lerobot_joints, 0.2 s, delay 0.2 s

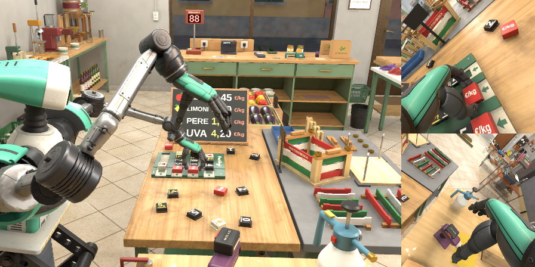R joints 123 35 -66 83 -101 106 -136, 515 -153 462, 0 0 -100, 100 0 0, 96, tips 15 -12 123, 21 106 124, 4 106 125, -13 107 122, -28 104 102. L joints 70 94 -79 94 91 -36 0, 478 524 35, 2 -1 -100, -100 0 -2, 45, tips 15 -18 124, 24 -78 125, 7 -78 126, -10 -43 56, -22 -42 51. Torso joints 249. Base. Camera 524 -1048 775, -1 94 -35, 100 2 2
{"right_j1.pos": 122.8, "right_j2.pos": 35.5, "right_j3.pos": -65.7, "right_j4.pos": 83.4, "right_j5.pos": -101.3, "right_j6.pos": 106.5, "right_j7.pos": -135.7, "right_grip.pos": 100, "right_thumb_x.pos": 14.9, "right_thumb_y.pos": -12.0, "right_thumb_z.pos": 123.1, "right_index_x.pos": 21.1, "right_index_y.pos": 105.6, "right_index_z.pos": 124.2, "right_middle_x.pos": 3.9, "right_middle_y.pos": 106.3, "right_middle_z.pos": 125.3, "right_ring_x.pos": -12.5, "right_ring_y.pos": 106.7, "right_ring_z.pos": 121.6, "right_little_x.pos": -28.2, "right_little_y.pos": 104.4, "right_little_z.pos": 102.2, "left_j1.pos": 69.8, "left_j2.pos": 93.8, "left_j3.pos": -78.8, "left_j4.pos": 94.3, "left_j5.pos": 90.9, "left_j6.pos": -36.2, "left_j7.pos": 0.2, "left_grip.pos": 46, "left_thumb_x.pos": 15.2, "left_thumb_y.pos": -18.2, "left_thumb_z.pos": 124.3, "left_index_x.pos": 24.0, "left_index_y.pos": -77.6, "left_index_z.pos": 125.3, "left_middle_x.pos": 6.6, "left_middle_y.pos": -77.9, "left_middle_z.pos": 125.6, "left_ring_x.pos": -9.9, "left_ring_y.pos": -43.1, "left_ring_z.pos": 56.1, "left_little_x.pos": -22.1, "left_little_y.pos": -41.9, "left_little_z.pos": 51.1, "t1.pos": 249.0, "forward.pos": 0.0, "left.pos": 0.0, "turn_left.pos": 0.0}

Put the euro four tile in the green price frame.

{"right_j1.pos": 122.8, "right_j2.pos": 35.5, "right_j3.pos": -65.7, "right_j4.pos": 83.4, "right_j5.pos": -101.3, "right_j6.pos": 106.5, "right_j7.pos": -135.7, "right_grip.pos": 100, "right_thumb_x.pos": 14.9, "right_thumb_y.pos": -12.0, "right_thumb_z.pos": 123.1, "right_index_x.pos": 21.1, "right_index_y.pos": 105.6, "right_index_z.pos": 124.3, "right_middle_x.pos": 3.9, "right_middle_y.pos": 106.3, "right_middle_z.pos": 125.3, "right_ring_x.pos": -12.6, "right_ring_y.pos": 106.7, "right_ring_z.pos": 121.6, "right_little_x.pos": -28.2, "right_little_y.pos": 104.3, "right_little_z.pos": 102.2, "left_j1.pos": 69.9, "left_j2.pos": 94.1, "left_j3.pos": -78.6, "left_j4.pos": 94.6, "left_j5.pos": 90.9, "left_j6.pos": -36.7, "left_j7.pos": 0.3, "left_grip.pos": 54, "left_thumb_x.pos": 15.2, "left_thumb_y.pos": -13.5, "left_thumb_z.pos": 124.3, "left_index_x.pos": 24.0, "left_index_y.pos": -79.6, "left_index_z.pos": 125.3, "left_middle_x.pos": 6.6, "left_middle_y.pos": -79.9, "left_middle_z.pos": 125.6, "left_ring_x.pos": -9.8, "left_ring_y.pos": -39.4, "left_ring_z.pos": 62.4, "left_little_x.pos": -21.3, "left_little_y.pos": -38.4, "left_little_z.pos": 56.4, "t1.pos": 248.9, "forward.pos": 0.2, "left.pos": -0.2, "turn_left.pos": 0.0}
